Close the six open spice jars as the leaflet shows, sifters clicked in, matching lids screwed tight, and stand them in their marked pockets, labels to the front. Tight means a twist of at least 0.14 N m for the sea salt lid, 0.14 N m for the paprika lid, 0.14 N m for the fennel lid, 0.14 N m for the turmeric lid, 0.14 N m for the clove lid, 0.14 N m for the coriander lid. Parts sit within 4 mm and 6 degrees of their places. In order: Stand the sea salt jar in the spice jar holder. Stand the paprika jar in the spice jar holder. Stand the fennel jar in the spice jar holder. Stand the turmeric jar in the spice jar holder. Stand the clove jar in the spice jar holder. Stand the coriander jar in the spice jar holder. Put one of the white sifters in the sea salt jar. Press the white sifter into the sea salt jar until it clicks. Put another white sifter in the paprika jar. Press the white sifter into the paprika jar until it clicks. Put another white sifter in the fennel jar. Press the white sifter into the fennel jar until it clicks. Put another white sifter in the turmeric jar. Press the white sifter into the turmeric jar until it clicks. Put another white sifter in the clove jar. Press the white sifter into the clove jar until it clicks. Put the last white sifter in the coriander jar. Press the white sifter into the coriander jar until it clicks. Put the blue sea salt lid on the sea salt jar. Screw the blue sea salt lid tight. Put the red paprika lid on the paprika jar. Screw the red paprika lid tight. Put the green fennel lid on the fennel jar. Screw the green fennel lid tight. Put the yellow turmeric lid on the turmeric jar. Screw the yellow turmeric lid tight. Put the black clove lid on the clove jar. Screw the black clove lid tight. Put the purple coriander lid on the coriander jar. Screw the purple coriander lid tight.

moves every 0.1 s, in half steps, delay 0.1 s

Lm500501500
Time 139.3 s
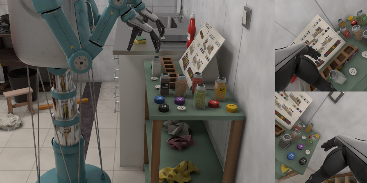C524 R503595584500600500600500492096t515488623i521606624m504606625e439602563 L515605678500600500400500508096t515512623i521394624m504394625e441600708

R502506482500488500500t500506501i500494501m500494500e496502468 L507520505t500494501i500506501m500506500
R503516455500472500500t500511501i500489501m500488500e490502421 L518548512t500489501i500511501m500512500
R505526425500456500500t500511501i500488501m500488500e477496380 L528574515t500488501i500512501m500512500
R505532407500444500500t500512500i500488500m500488500e463492376 L532590518t500487500i500512500m500512500
R505536395500436502500t500512500i500489500m500488500 L530590518t500488500i500511500m500512500
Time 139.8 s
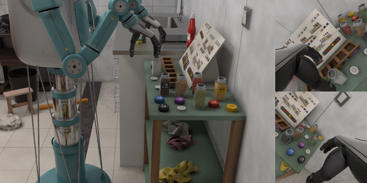C524 R504599572500600499599500516080t515499624i521593626m504594625e437602548 L520616681500600500400500508079t515500624i521407626m504406625e437601708

R505536391502432502500t500511500i500490500m500489500 L526578517t500489500i500510500m500511500
R505536391502432500500t500510500i500495500m500496500 L520552512t500490500i500505500m500504500
R505536393502436500500t500501500i500499500m500498500e483466427 L509524505t500499500i500501500m500501500
R507530405502442500500t500503500i500497500m500498500e499466446 Lt500496500i500504500m500503500
R505524421502450498500t501515498i500488499m500493499 Lt501485498i500512499m500508499
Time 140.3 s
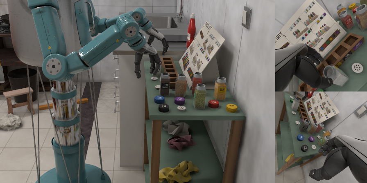C524 R506609544499600500572501569056t515512624i521583626m504583625e429596522 L524631684500600500400500508055t515488624i521417626m504417625e434601708

R504516447500468498500t500501500i500499500m500498500 Lt500496500i500503500m500502500
R501508478498486500500 Lt500505500i500497500
hold
Rt500496500 Lm500498500
Rm500501500 Lt500499500i500501500m500501500
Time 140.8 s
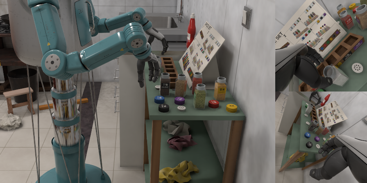C524 R507612535500600500557500582052t515514624i521581626m504581625e431591516 L524630684500600500400500508052t515487624i521420625m504419625e434601708

R500500500 L500510500t500494500i500505500m500505500
L502528500
L500538500500502500500t500495500i500505500m500505500
L500534500t500496500i500505500m500505500
L500522500t500496500i500505500m500505500
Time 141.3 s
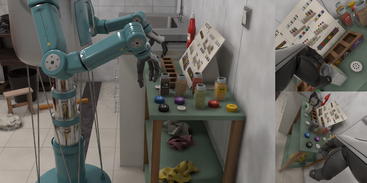C524 R507612535500600500557500582054t515512624i521581626m504581625e431591516 L524636684500600500400500509041t516481624i521425626m504425625e433602707

Li500505500m500505500
Lt499496500i500506500m500505500
L498502500t499499500i500500499m500505500
Li500502500m500501500
Lt501491498i500506499m500502499
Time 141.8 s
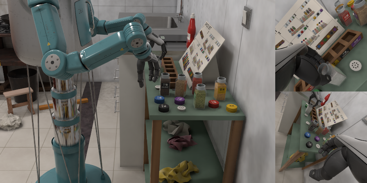C524 R507612535500600500557500582054t515512624i521581626m504581625e431591516 L524638684500600500400500509033t515479625i521430625m504431626e432602707

Lt501484496i500511497m500504498
Lt501483496i499512497m500505498
L500482500
L500454500t501483496i499512497m500506498
L508438517500484500500t502482496i500513497
L515442544500460500500
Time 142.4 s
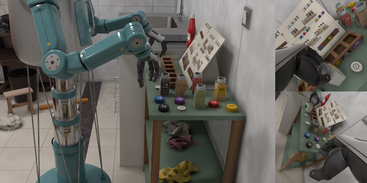C524 R507612535500600500557500582054t515512624i521581626m504581625e431591516 L524632684500600500400500508031t515477624i521431625m504431625e433602708

L527454571500436500500t502481495
L535468590500418500500i499513496
L543480604500406500500m501506498
L545490609502400500500
L547500607502400500500
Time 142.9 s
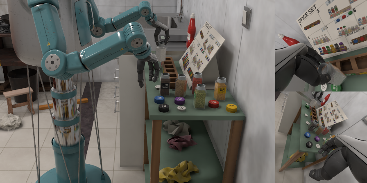C524 R506612535500600500557500582054t515512624i521581626m504581625e431591516 L532623703500600499413499451030t515477624i522431625m504431625e443601701

L545510603502402500500
L539518590502414500500
L533526573502428500500
L522522548502450500500
hold
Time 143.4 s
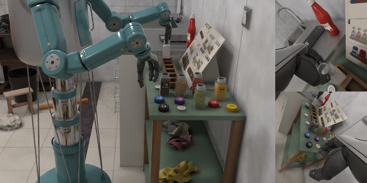C524 R507612535500600500557500582054t515512624i521581626m504581625e431591516 L543627730500600499482499402030t515477624i522431625m504431625e465592695

L502502504
L500500500502500500500
hold
hold
hold
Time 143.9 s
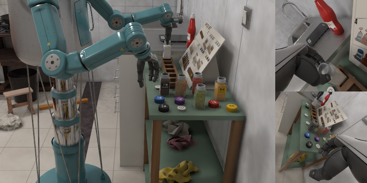C524 R507612535500600500557500582054t515512624i521581626m504581625e431591516 L543628731500600500487500401030t515477624i522431625m504431625e468590694

hold
L502502500500502500500
L504504500500504500500
L502506500
L500510500
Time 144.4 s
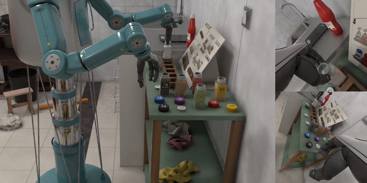C524 R507612535500600500557500582054t515512624i521581626m504581625e431591516 L544629731500600500485500401030t515477624i522431625m504431625e468590694

L500512500
L500512500
L500510500
L500510500
L500510500
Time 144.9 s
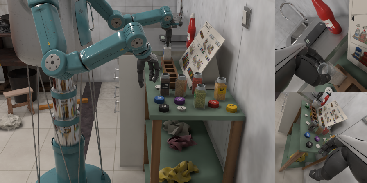C524 R507612535500600500557500582054t515512624i521581626m504581625e431591516 L544632731500600500485500401030t515477624i522431625m504431625e468590694

L500512500
L500512500
L500510500
L498510500
L498512500
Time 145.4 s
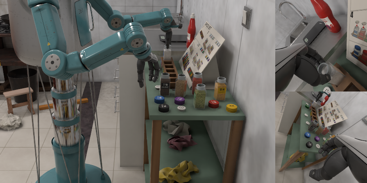C524 R507612535500600500557500582054t515512624i521581626m504581625e431591516 L544635731500600500485500401030t515477624i522431625m504431625e467590694

L500508500
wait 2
Lt502486497i499509498m500505499
L500498498t501496500i500503500m500501500
L500496500t500501500i500499500m500499500
L500492500t500501500i500499500m500499500
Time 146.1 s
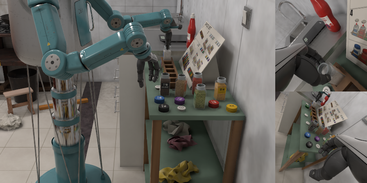C524 R506612535500600500557500582054t515512624i521581626m504581625e431591516 L544636731500600500485500401032t516478625i522430626m504431625e467590694

L500472500t500501500i500498500m500498500
L501452494500502500500t500502500i500498500m500497500
L498452466500518500500t500506500i500494500m500493500e486510502
L496466432500538500500t500508500i500491500m500490500
L492482404500556500500
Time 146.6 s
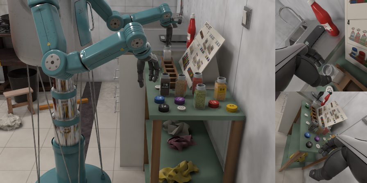C524 R507612535500600500557500582054t515512624i521581626m504581625e431591516 L544627726500600500476500403042t516482625i522425626m504425625e466591694

L494490384500568500500i499495500e453534494
L493496374500578502500e454528502
L492500370498584502500e460522505
L492504368498588500500e466516504
L492508366498590500500e477510507
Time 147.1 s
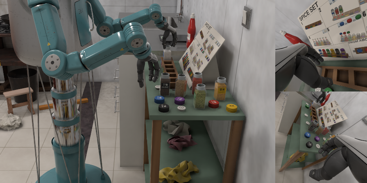C524 R507612535500600500557500582054t515512624i521581626m504581625e431591516 L542625694500600500420500440053t516487625i521419626m504419625e455599693

L492510366498592500500
L492510368498592500500
L494510368498592500500e517490510
L494510368498588500500e533482506
L493510374498580500500
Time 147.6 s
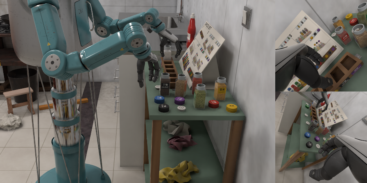C524 R506612535500600500557500582054t515512624i521581626m504581625e431591516 L540628658500600501402500520053t516487625i521419626m504419625e453599694

L494510382498574500500
L496508400498562500500
L499506424498548500500
L499504458498528500500
hold
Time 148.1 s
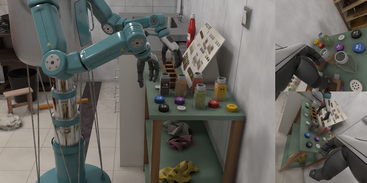C524 R507612535500600500557500582054t515512624i521581626m504581625e431591516 L538630632500600501428499569053t516487625i521419626m504419625e463594689

hold
hold
hold
B501500500
B507496503
B519489508
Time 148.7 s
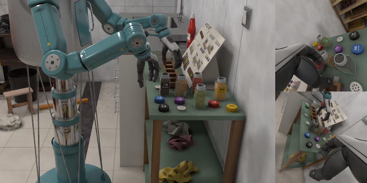C524 R507612535500600500557500582054t515512624i521581626m504581625e431591516 L538630631500600500429500571053t516487625i521419626m504419625e464594689

B532482513
B542476517
B547473520
B548473521
B545476519
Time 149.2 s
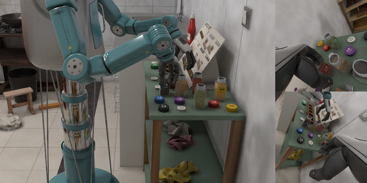C524 R529612528500600500553500585054t515512624i521581626m504581625e454591506 L555630627500600500425500567053t516487625i521419626m504419625e478594680

B537480515
B526485511
B513492506
hold
hold
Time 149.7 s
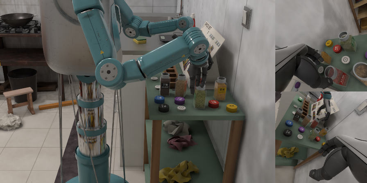C524 R551612523499600500548500588054t515512624i521581626m504581625e477591497 L572630623500600500422500563053t516487625i521419626m504419625e492594672

hold
hold
hold
hold
hold
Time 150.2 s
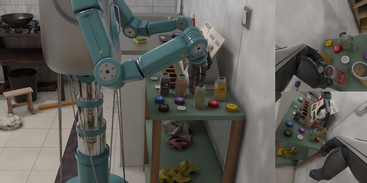C524 R550612524500600500548500587054t515512624i521581626m504581625e476591497 L571630623500600500422500563053t516487625i521419626m504419625e491594673

L500520498t500495500i500503500m500503500
L500538496t500494500i500505500m500505500
L498540498m500505500
L498532500t499495500i500505500m500505500e497502504
L498518500i500506500m500505500e499498508
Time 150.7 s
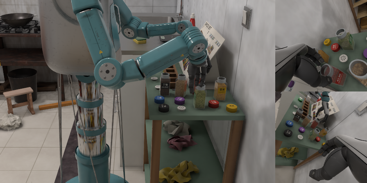C524 R550612524500600500548500588054t515512624i521581626m504581625e476591497 L571636623500600500422500563044t516482625i521423626m504423625e490595672

Lt500496500i500506500m500505500
L500500500t500496500i500506500m500505500
Lt500496500i500501500m500505500
Lt500500499m500505500
Lt500495499i500505499m500501499
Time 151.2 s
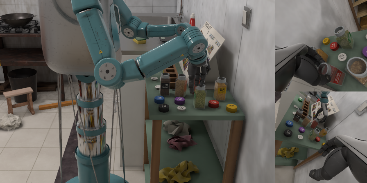C524 R550612524500600500548500588054t515512624i521581626m504581625e476591497 L571638623500600500422500563034t515478625i521429626m504430626e490594673

Lt501488497i500511497m500503498
L500496500t501484497i500511498
L500472500m500504499
L498440500
L483410508500512500500
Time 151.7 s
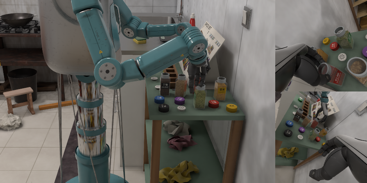C524 R550612524500600500548500588054t515512624i521581626m504581625e476591497 L571637623500600500422500563031t515477624i521431626m504431625e490594673

L462394523500522500500i499511497
L440412554500522500500t501484496i499512497m500505498
L425444584500514502500t502482495i499513496m500506498
L433476609t502481495i499513496
L451496625500498502500
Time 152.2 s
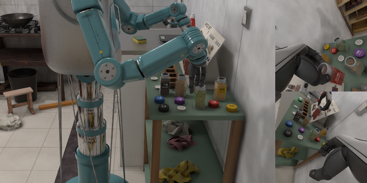C524 R550612524500600500548500588054t515512624i521581626m504581625e476591497 L559615634501600500431500572031t515476624i521431626m504431625e487591687

L466510633500492502500
L472518636500488502500e426484569
L476522636500484500500
L478522634500482500500
L480524633500482500500
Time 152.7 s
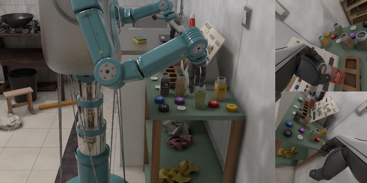C524 R550612524500600500548500588054t515512624i521581626m504581625e476591497 L549617668500600500426501567030t515476624i521431625m504431625e468588707

L480524633502482502500
L480524631502482502500
L481522623500484500500e464484518
L484518605500486500500
L490512580502488500500
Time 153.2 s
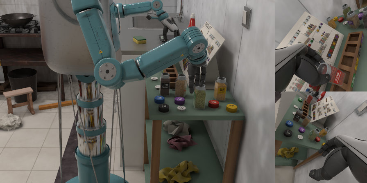C524 R550612524500600500548500588054t515512624i521581626m504581625e476591497 L544623703500600499416501554030t515476624i521431625m504431625e454581717

L495506545
L498502516
hold
hold
hold
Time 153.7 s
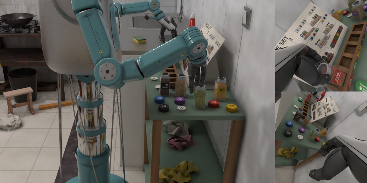C524 R550612524500600500548500588054t515512624i521581626m504581625e476591497 L542625714500600500413501549030t515476624i521431625m504431625e452580718

B502501498
Lt500481495 B504502496
hold
hold
L498498498
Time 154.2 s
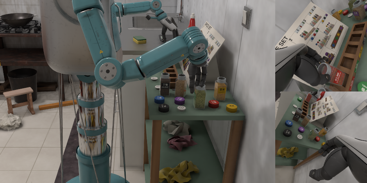C524 R550612524500600500549500587054t515512624i521581626m504581625e477591497 L544625714500600500413500550030t515476624i521431625m504431625e454580718

hold
hold
hold
hold
hold
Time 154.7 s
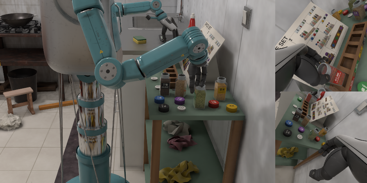C524 R550612524500600500549500587054t515512624i521581626m504581625e477591497 L544625714500600500413500550030t514476624i521431625m504431625e454580718

L498510498
L498522496
L498518496
hold
hold
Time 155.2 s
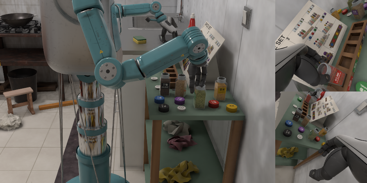C524 R550612524500600500549500587054t515512624i521581626m504581625e477591497 L543628713500600500413500550030t514476624i521431625m504431625e454581717

hold
L500500500
L500502500
L500506500500500502500t502481495
L502510500
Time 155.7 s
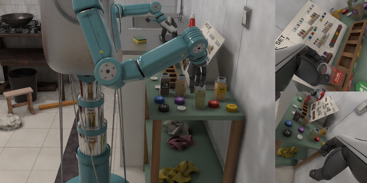C524 R550612524500600500549500587054t515512624i521581626m504581625e477591497 L543628713500600500413500550030t514476624i521431625m504431625e454581717

L502512500
L500512500
L500510500
L500510500
L500510500
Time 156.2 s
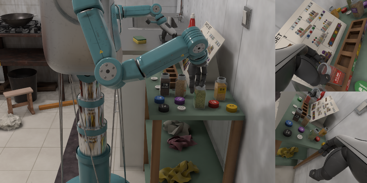C524 R550612524500600500549500587054t515512624i521581626m504581625e477591497 L544632713499600500413499550030t514476624i521431625m504431625e454582717

L500510500
L500510500
L500510500
L500512500
L500512500
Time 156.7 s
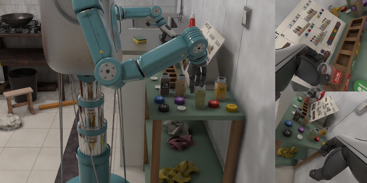C524 R550612524500600500549500587054t515512624i521581626m504581625e477591497 L544635713499600500413499550030t514476624i521431625m504431625e455583716

L500508500
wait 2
L500500500t501490498i500507499m500503499
L500498500t501500500i500501500m500501500
L500496500t500501500i500499500m500499500
L500492500t500501500i500498500m500498500
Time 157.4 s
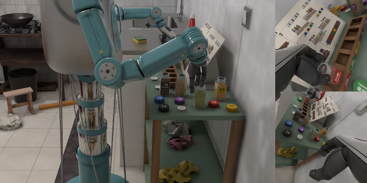C524 R550612524500600500549500587054t515512624i521581626m504581625e477591497 L544636713499600500413499550032t515477624i521430626m504431625e455583715

L500472500t500501500i500498500m500497500
L501452494t500502500i500498500m500497500
L508450463t500508500i500492500m500492500
L513460428500498500500t500509500i500491500m500491500
L522472397500496500500
